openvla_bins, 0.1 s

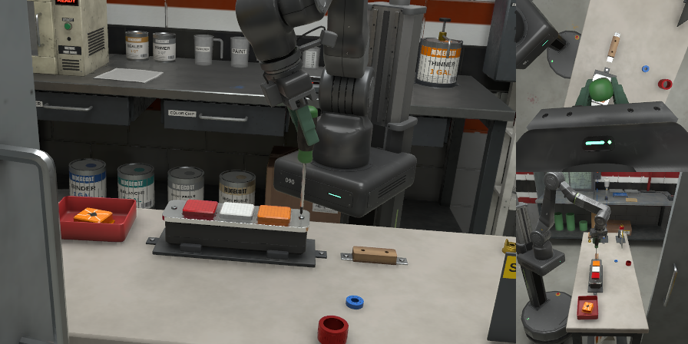R 86 -67 1051, 34 83 44, 28 36 -89, 32. Base. Camera 546, 5 -93 -36

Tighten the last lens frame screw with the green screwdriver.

128 129 128 129 123 126 53 128 128 128
